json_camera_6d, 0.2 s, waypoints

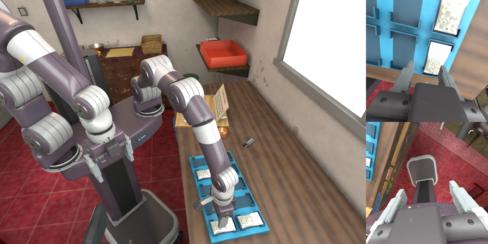R -204 132 598, 4 79 61, -69 46 -55, 94. L 132 344 734, 4 79 61, 21 59 -78, 54. Base. Camera 785, -4 -79 -61
{"right": {"position": [-0.204, 0.132, 0.598], "rotation": [0.721, 0.402, -0.565, -0.692, 0.464, -0.553], "gripper": 0.094}, "left": {"position": [0.132, 0.344, 0.734], "rotation": [0.977, -0.158, 0.143, 0.210, 0.592, -0.778], "gripper": 0.054}, "base": [0.000, 0.000, 0.000]}

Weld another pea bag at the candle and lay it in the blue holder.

{"right": {"position": [-0.204, 0.132, 0.599], "rotation": [0.721, 0.401, -0.566, -0.692, 0.463, -0.553], "gripper": 0.094}, "left": {"position": [0.122, 0.311, 0.770], "rotation": [0.950, -0.218, 0.224, 0.311, 0.573, -0.759], "gripper": 0.054}, "base": [0.000, 0.000, 0.000]}
